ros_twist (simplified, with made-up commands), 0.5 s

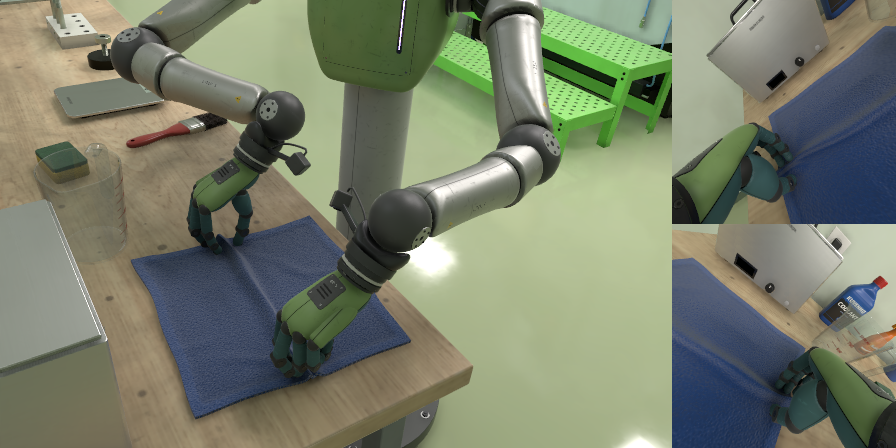R 545 -81 917, 2 -1 -100, 76 -64 2, 21, tips 14 22 124, 21 57 126, 4 58 125, -12 60 122, -28 63 109. L 717 136 917, 3 -2 -100, -77 64 -3, 18, tips 14 -29 125, 24 -62 125, 6 -62 125, -10 -40 66, -22 -39 60. Camera 1219 337 1511, -77 -26 -58, -36 93 5

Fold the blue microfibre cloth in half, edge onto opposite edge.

right_twist: {linear: {x: 0.000, y: 0.000, z: 0.000}, angular: {x: 0.00, y: 0.00, z: 0.00}}
right_gripper: {position: 0.011}
right_thumb: {thumb_x: 0.000, thumb_y: 0.000, thumb_z: 0.000}
right_index: {index_x: 0.000, index_y: -0.017, index_z: -0.003}
right_middle: {middle_x: 0.000, middle_y: -0.014, middle_z: 0.000}
right_ring: {ring_x: 0.000, ring_y: -0.018, ring_z: 0.000}
right_little: {little_x: 0.000, little_y: -0.016, little_z: 0.000}
left_twist: {linear: {x: 0.000, y: 0.000, z: 0.000}, angular: {x: 0.00, y: 0.00, z: 0.00}}
left_gripper: {position: 0.000}
left_thumb: {thumb_x: 0.001, thumb_y: -0.012, thumb_z: -0.001}
left_index: {index_x: 0.000, index_y: 0.017, index_z: 0.000}
left_middle: {middle_x: 0.000, middle_y: 0.014, middle_z: 0.000}
left_ring: {ring_x: 0.000, ring_y: 0.000, ring_z: 0.000}
left_little: {little_x: 0.000, little_y: 0.000, little_z: 0.000}
